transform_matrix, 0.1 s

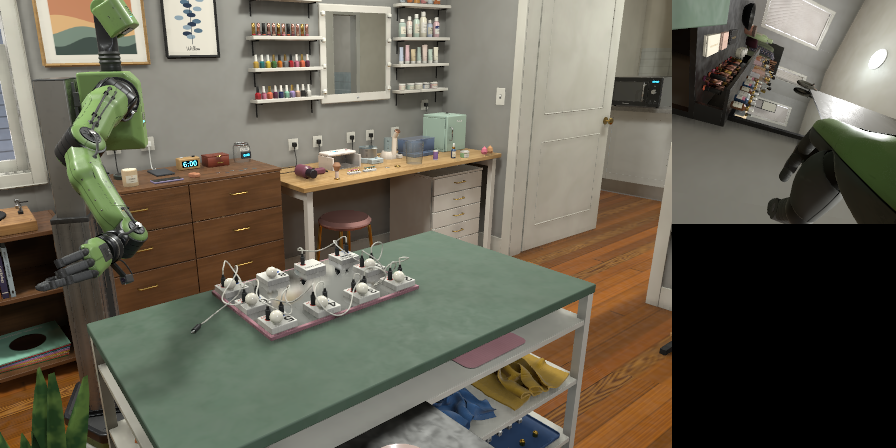R 13 -879 1033, -86 -47 -18, 41 -86 29, 12, tips 15 28 124, 15 66 125, 6 44 74, -10 40 66. Base. Camera 318 -1879 1415, 22 93 -29, 97 -24 -2
matrix: 0.290 0.414 -0.863 0.013 -0.175 -0.864 -0.473 -0.879 -0.941 0.288 -0.178 1.033; gripper: 0.012; thumb: 0.015 0.028 0.124; index: 0.015 0.066 0.125; middle: 0.006 0.044 0.074; ring: -0.010 0.040 0.066
base: 0.000 0.000 0.000

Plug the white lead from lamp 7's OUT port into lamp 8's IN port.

matrix: 0.289 0.414 -0.863 0.014 -0.174 -0.864 -0.473 -0.880 -0.941 0.287 -0.178 1.033; thumb: 0.015 0.027 0.124
base: -0.032 -0.002 0.113
